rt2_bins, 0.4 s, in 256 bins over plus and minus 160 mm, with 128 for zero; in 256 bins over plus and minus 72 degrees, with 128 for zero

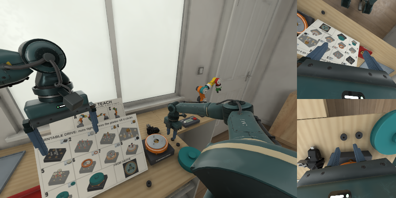R 414 -557 63, -1 1 -100, -99 11 1, 40. L 412 -65 356, 0 0 -100, 0 100 0, 110. Base. Camera 98 -62 575, 68 -62 -40, -67 -74 0

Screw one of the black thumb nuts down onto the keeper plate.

0 129 112 111 128 128 131 161 128 128 128 128 128 128 0 128 128 128
